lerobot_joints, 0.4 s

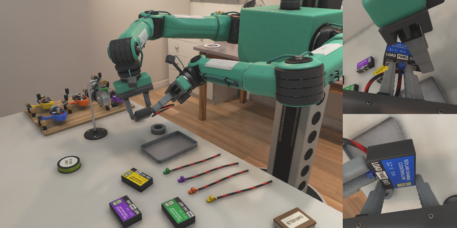R joints 97 15 -98 68 -73 92 -28, 673 -52 939, -17 3 -99, 97 -17 -17, 49. L joints 90 18 -99 111 -156 92 62, 641 -7 961, 89 4 -45, -25 -79 -56, 15. Torso joints 556. Camera 1035 722 1335, -48 -77 -43, -84 54 -2
{"right_j1.pos": 97.2, "right_j2.pos": 15.2, "right_j3.pos": -97.8, "right_j4.pos": 67.9, "right_j5.pos": -73.0, "right_j6.pos": 91.8, "right_j7.pos": -28.0, "right_grip.pos": 45, "left_j1.pos": 90.2, "left_j2.pos": 17.5, "left_j3.pos": -99.3, "left_j4.pos": 111.5, "left_j5.pos": -155.9, "left_j6.pos": 92.0, "left_j7.pos": 61.8, "left_grip.pos": 14, "t1.pos": 556.2}

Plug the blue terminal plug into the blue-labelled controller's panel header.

{"right_j1.pos": 97.4, "right_j2.pos": 15.2, "right_j3.pos": -97.7, "right_j4.pos": 67.7, "right_j5.pos": -72.9, "right_j6.pos": 91.9, "right_j7.pos": -28.0, "right_grip.pos": 36, "left_j1.pos": 96.0, "left_j2.pos": 16.4, "left_j3.pos": -101.7, "left_j4.pos": 116.5, "left_j5.pos": -150.8, "left_j6.pos": 95.2, "left_j7.pos": 66.8, "left_grip.pos": 14, "t1.pos": 554.2}
